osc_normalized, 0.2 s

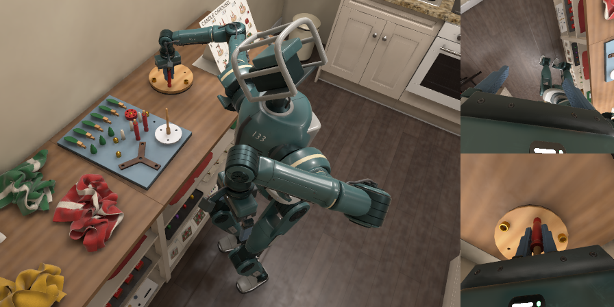R 179 -653 86, 0 0 -100, 100 2 0, 19. L 333 303 449, 0 0 -100, 0 -100 0, 110. Base. Camera 581 668 1232, -32 -54 -78, -90 43 8

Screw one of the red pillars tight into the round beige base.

[0.000, 0.000, -0.003, 0.007, 0.000, -0.657, 1.00, 0.000, 0.000, 0.000, 0.000, 0.000, 0.000, -1.00, 0.000, 0.000, 0.000]
